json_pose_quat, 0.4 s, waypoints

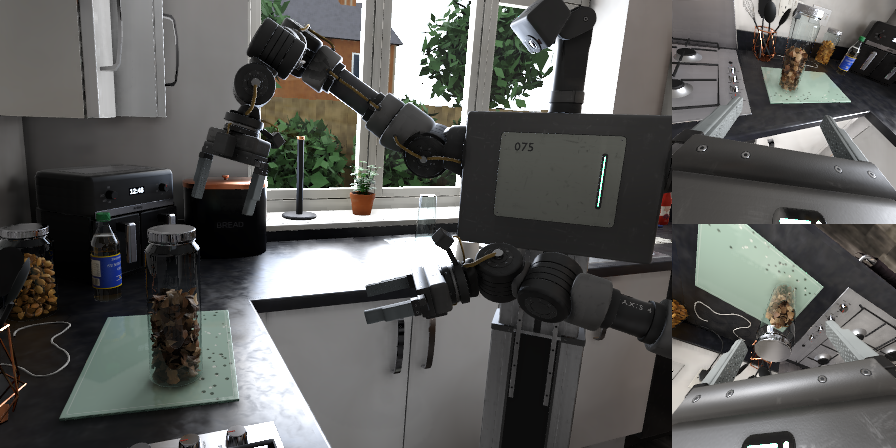R 447 -541 330, 23 -16 -96, 9 99 -15, 110. L 431 -252 186, 33 -90 -30, -94 -34 1, 110. Camera 1155 -1 473, -89 -40 -20, -41 91 4
{"right": {"position": [0.447, -0.541, 0.330], "rotation": [0.117, 0.034, 0.989, -0.078], "gripper": 0.110}, "left": {"position": [0.431, -0.252, 0.186], "rotation": [0.342, 0.661, -0.460, 0.485], "gripper": 0.110}}

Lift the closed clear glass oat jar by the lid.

{"right": {"position": [0.420, -0.519, 0.333], "rotation": [0.142, 0.030, 0.985, -0.098]}, "left": {"position": [0.432, -0.251, 0.185], "rotation": [0.342, 0.661, -0.459, 0.485]}}
